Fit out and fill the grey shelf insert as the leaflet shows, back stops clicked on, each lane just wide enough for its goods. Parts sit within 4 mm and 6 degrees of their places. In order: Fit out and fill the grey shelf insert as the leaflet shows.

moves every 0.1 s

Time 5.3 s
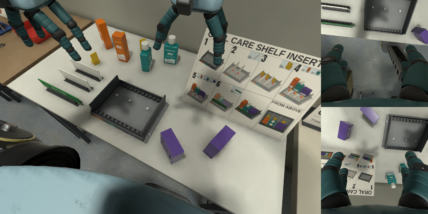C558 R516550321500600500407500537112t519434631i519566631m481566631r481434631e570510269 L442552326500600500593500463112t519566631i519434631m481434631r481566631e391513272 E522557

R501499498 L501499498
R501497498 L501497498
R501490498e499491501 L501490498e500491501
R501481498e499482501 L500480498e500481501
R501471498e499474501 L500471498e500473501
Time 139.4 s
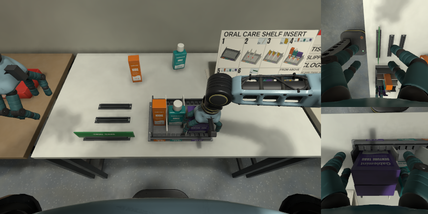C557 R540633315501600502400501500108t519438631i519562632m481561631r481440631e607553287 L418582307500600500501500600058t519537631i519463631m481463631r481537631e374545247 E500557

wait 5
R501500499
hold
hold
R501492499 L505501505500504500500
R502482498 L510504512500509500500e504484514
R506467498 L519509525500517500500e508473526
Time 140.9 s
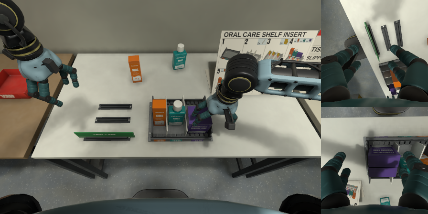C558 R548615313500600503400500500108t519438631i519562632m481561631r481440631e614547279 L429588323499600498538502593058t519537631i519463631m481463631r481537631e380532262 E500557

R551451487 L541520554502537499500
R553452487498500500500 L541520555502537499500
R553453486 L541520555502537499500
R552453487 L541520555502537499500
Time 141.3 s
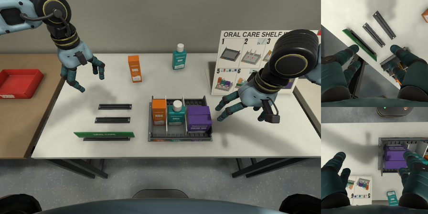C558 R564600310500600502400500500108t519438631i519562632m481561631r481440631e623545262 L442595341499600498571502570058t519537631i519463631m481463631r481537631e392528281 E500557

R551454487 L541521555502537499500e551508547
R547458488 L540521554502537499500
R541464489498500499500 L539520553502536499500
R531472491 L535518548502532499500
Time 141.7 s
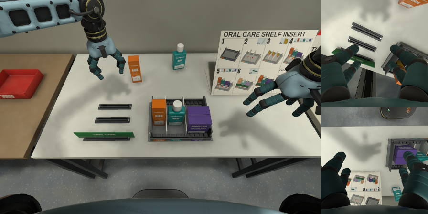C558 R579587306500600501400500500108t519438631i519562632m481561631r481440631e626546248 L454601358499600499593501536058t519537631i519463631m481463631r481537631e409532295 E500557

R522480493 L530515541502528499500
R512488496 L523512532502522499500
L516509523502516499500
R501497498 L509505513
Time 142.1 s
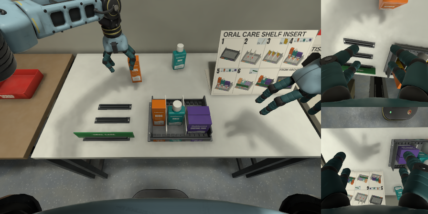C558 R583583305500600500400500500108t519438631i519562632m481561631r481440631e627547245 L462605369500600499599500513058t519537631i519463631m481463631r481537631e423538302 E500557

L504503506501505499500
hold
hold
hold
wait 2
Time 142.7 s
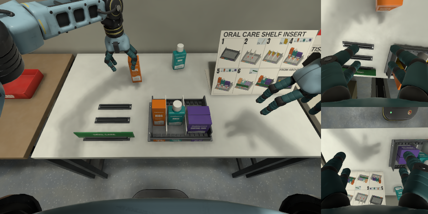C558 R583583305500600500400500500108t519438631i519562632m481561631r481440631e627547245 L463606370501600500599500510058t519537631i519463631m481463631r481537631e426540303 E500557

L498499498
R497499499 L497499498
hold
L497500499
hold
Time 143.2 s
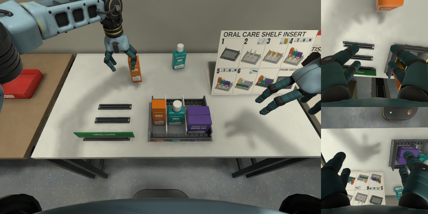C558 R583583305500600500400500500108t519438631i519562632m481561631r481440631e627547245 L463606370501600500599500510058t519537631i519463631m481463631r481537631e425540303 E500557

hold
hold
L499499498
B506498500
B517495500
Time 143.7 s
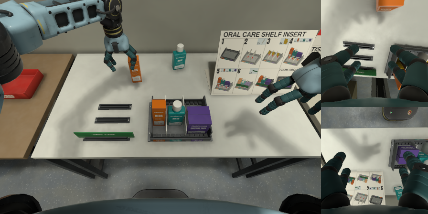C557 R583582305500600500400500500108t519438631i519562632m481561631r481440631e627547246 L462606370501600500599499510058t519537631i519463631m481463631r481537631e426540304 E500557

B529492500
B538489501
B541488501
B539488501
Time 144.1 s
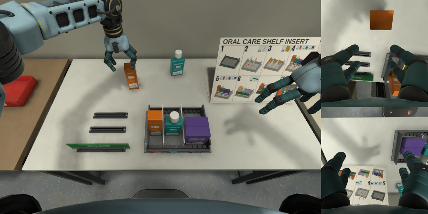C558 R583583305500600500400500500108t519438631i519562632m481561631r481440631e627547246 L462606370501600500599499510058t519537631i519463631m481463631r481537631e426540303 E500557

B530491500
B518495500
L497496492501500500500
hold
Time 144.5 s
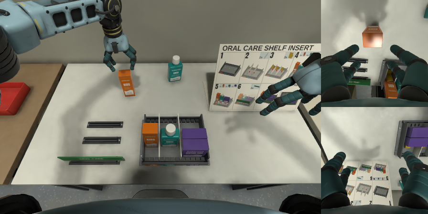C558 R582583304500600500400500500108t519438631i519562632m481561631r481440631e626547243 L462606369500600500599500510058t519537631i519463631m481463631r481537631e424539301 E500557

hold
hold
hold
hold
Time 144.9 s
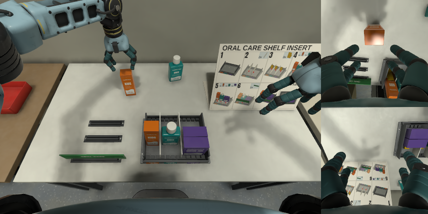C557 R583583305500600500400500500108t519438631i519562632m481561631r481440631e627547246 L462606370500600500599500511058t519537631i519463631m481463631r481537631e426540303 E500557

hold
hold
hold
hold
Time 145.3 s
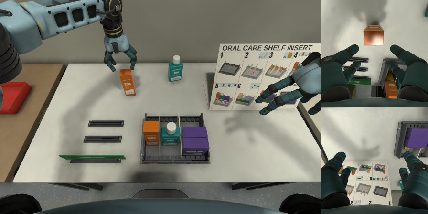C557 R583582305500600500400500500108t519438631i519562632m481561631r481440631e627547246 L462606370500600500599500510058t519537631i519463631m481463631r481537631e425539303 E500557

hold
L499509500t500506500i500494500m500494500r500506500
L498517500
L498523499
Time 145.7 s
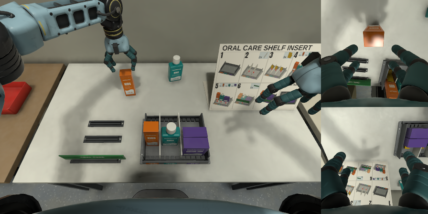C558 R583583305500600500400500500108t519438631i519562632m481561631r481440631e627547245 L462608370500600500599500511065t519541631i519460631m481459631r481540631e425541303 E500557

L498522499
L498516499
hold
hold
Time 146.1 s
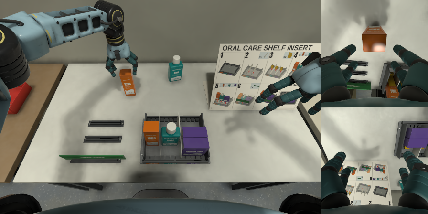C558 R583583305500600500400500500108t519438631i519562632m481561631r481440631e627547245 L462614370500600500599500510069t519543631i519458631m481457631r481543631e426544304 E500557

hold
hold
L499505498
L500511498
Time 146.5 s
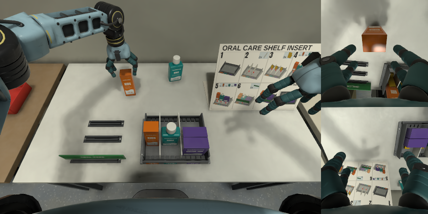C558 R583583305500600500400500500108t519438631i519562632m481561631r481440631e627547246 L462615370500600500599500510069t519543631i519458631m481457631r481543631e426544304 E500557

L500518498500499500500
L499522498
L499520498
L499517498
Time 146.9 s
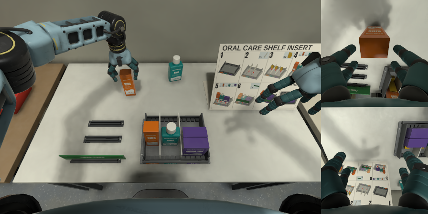C558 R583583305500600500400500500108t519438631i519562632m481561631r481440631e627547245 L462621370500600500599500511069t519543631i519458631m481457631r481543631e427547304 E500557

L499510498501500500500
hold
hold
hold
hold
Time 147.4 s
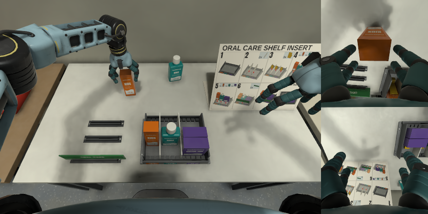C558 R583583305500600500400500500108t519438631i519562632m481561631r481440631e627547245 L462623370500600500599500511069t519543631i519458631m481457631r481543631e427548304 E500557

Lt500489500i500515500
hold
Li500515500
Lt500496500i500513500
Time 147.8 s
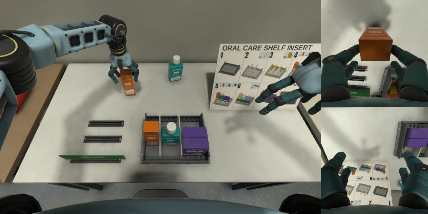C558 R583583305500600500400500500108t519438631i519562632m481561631r481440631e627547245 L462623370500600500599500511049t519534631i519469631m481457631r481543631e427548304 E500557

Lt500495499i500513499
Lt499493499i500513498
Lt499490498i500512498
Lt499487498
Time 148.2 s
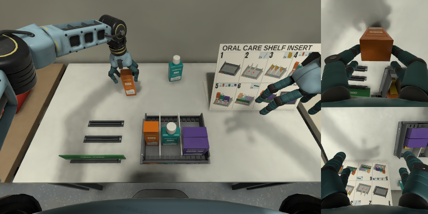C558 R583583305500600500400500500108t519438631i519562632m481561631r481440631e627547245 L462623370500600500599500511047t518534631i519471632m481457631r481543631e427548304 E500557

Lt500485498
Lt501483498
L499500499
hold
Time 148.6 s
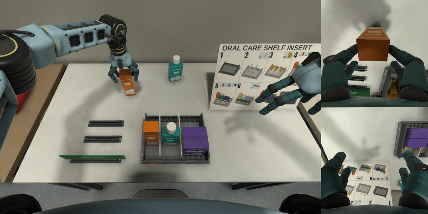C558 R583583305500600500400500500108t519438631i519562632m481561631r481440631e627547246 L462623370500600500599500511046t519528631i519466633m481457631r481543631e427548304 E500557

hold
hold
L499492498
L499482496
L500466488
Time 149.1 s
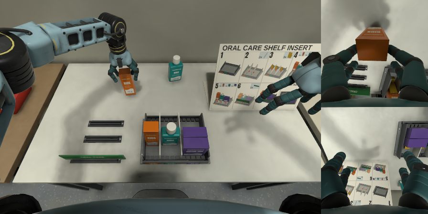C558 R583583305500600500400500500108t519438631i519562632m481561631r481440631e627547245 L462621369500600500599500511046t519528631i519465633m481457631r481543631e426547304 E500557

L502454477500501500500
L505451461
L508453448500502501500
L509457439499502501500e468465479
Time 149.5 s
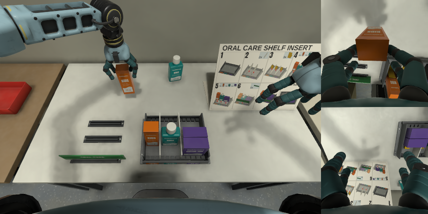C558 R583583305500600500400500500108t519438631i519562632m481561631r481440631e627547245 L464606358499600502600500510046t519528631i519465633m481457631r481543631e417537300 E500557

L509460435499502501500e471468478
L509461434498502500500e474471477
L510462433498502500500
L511462433498502500500
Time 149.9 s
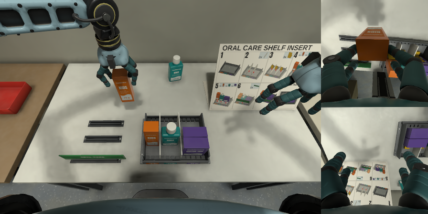C558 R583582305500600500400500500108t519438631i519562632m481561631r481440631e627547246 L467593338499600502600501508046t519528631i519465633m481457631r481543631e408527293 E500557

L512463433499503501500
L514464433
L517466433499503501500e495479485
L522470433e502478488
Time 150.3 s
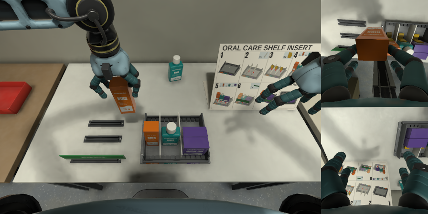C557 R583582305500600500400500500108t519438631i519562632m481561631r481440631e627547246 L472582317498600502600502505046t519528631i519465633m481457631r481543631e403521286 E500557

L527475434498502501500e511477493
L534484436498502501500e522478500
L541492440498503501500e532479506
L543506446e539482511
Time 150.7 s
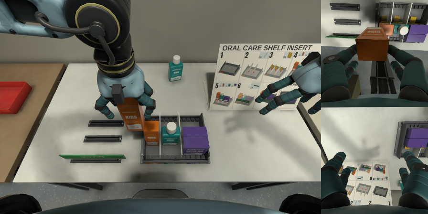C557 R583582305500600500400500500108t519438631i519562632m481561631r481440631e627547246 L483577297497600502600503502046t519528631i519465633m481457631r481543631e408513285 E500557

L541518454499502500500
L529532467
L517542479
L507548489
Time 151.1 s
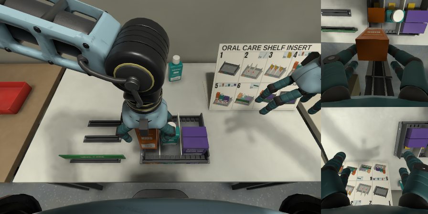C557 R583583305500600500400500500108t519438631i519562632m481561631r481440631e626547246 L492587287496600501600504501046t519528631i519465633m481457631r481543631e420510290 E500557

L502548495
L500540497
L499529498
L499517498
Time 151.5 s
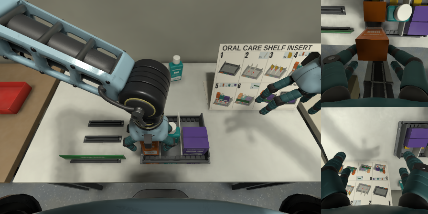C558 R583583305500600500400500500108t519438631i519562632m481561631r481440631e627547246 L493599287497600501600503501046t519528631i519465633m481457631r481543631e425515294 E500557

hold
hold
hold
hold
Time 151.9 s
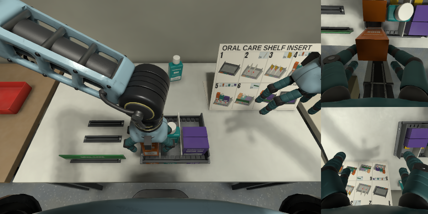C557 R583583305500600500400500500108t519438631i519562632m481561631r481440631e627547246 L493601287497600501600503501046t519528631i519465633m481457631r481543631e425515295 E500557

hold
L500506502
L500514506500501500500
L500524510e509509507
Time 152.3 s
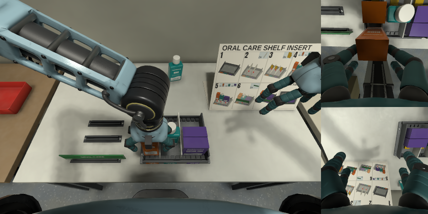C557 R583583305500600500400500500108t519438631i519562632m481561631r481440631e627547246 L493604288497600501600503500046t519528631i519465633m481457631r481543631e426516295 E500557

L499530512
L499532510
L498530506501500500500
L499525503
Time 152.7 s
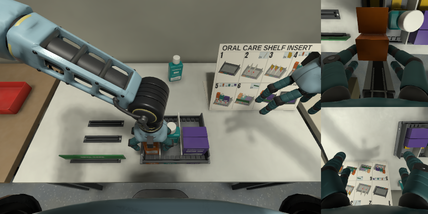C558 R583583305500600500400500500108t519438631i519562632m481561631r481440631e627547246 L493613291497600500600503500046t519528631i519465633m481457631r481543631e429520298 E500557

L498520500
L499516499
L499514499
L499509499
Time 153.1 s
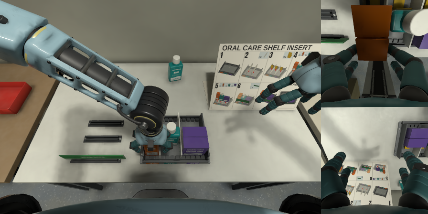C557 R583582305500600500400500500108t519438631i519562632m481561631r481440631e627547246 L493619291496600501600504500046t519528631i519465633m481457631r481543631e431523300 E500557

hold
hold
hold
Lt500509500i500493500
L499500499t500522499i500488500
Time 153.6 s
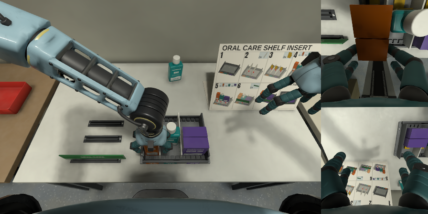C557 R583583305500600500400500500108t519438631i519562632m481561631r481440631e627547246 L493620291497600501600503500048t519528631i519465633m481457631r481543631e431524300 E500557

Lt500528498i500483499
Lt500517498i500491499
L499500499t500499500i500500499
Lt500491501i500506499
